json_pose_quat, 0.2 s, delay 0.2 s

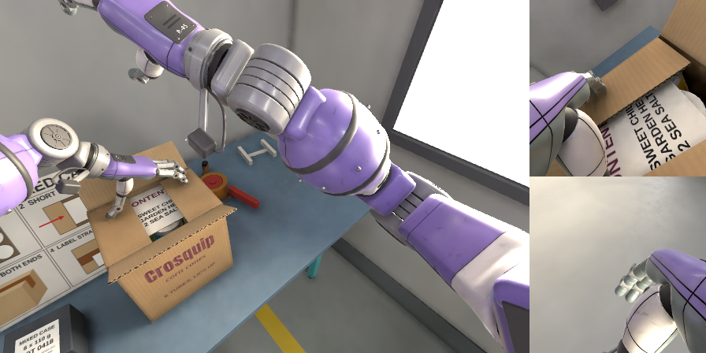R 522 -2 595, 83 45 -32, 11 43 90, 74, tips 15 2 124, 21 91 125, 4 92 125, -13 92 122. L 589 36 256, 0 -2 -100, -24 97 -2, 96, tips 15 37 106, 21 -130 107, 4 -132 106, -12 -131 105. Base. Head -25 42. Camera 127 -35 676, 68 -31 -67, -42 -91 0
{"right": {"position": [0.522, -0.002, 0.595], "rotation": [0.378, 0.295, 0.757, 0.444], "gripper": 0.074, "thumb": [0.015, 0.002, 0.124], "index": [0.021, 0.091, 0.125], "middle": [0.004, 0.092, 0.125], "ring": [-0.013, 0.092, 0.122]}, "left": {"position": [0.589, 0.036, 0.256], "rotation": [0.001, -0.122, 0.992, -0.011], "gripper": 0.096, "thumb": [0.015, 0.037, 0.106], "index": [0.021, -0.130, 0.107], "middle": [0.004, -0.132, 0.106], "ring": [-0.012, -0.131, 0.105]}, "base": [0.000, 0.000, 0.000], "head": [-0.435, 0.731]}

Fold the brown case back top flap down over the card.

{"right": {"position": [0.460, 0.031, 0.589], "rotation": [0.368, 0.144, 0.804, 0.444], "middle": [0.004, 0.091, 0.125]}, "left": {"position": [0.588, 0.037, 0.248], "rotation": [-0.001, -0.122, 0.992, -0.007], "thumb": [0.015, 0.036, 0.107], "middle": [0.004, -0.129, 0.109]}}
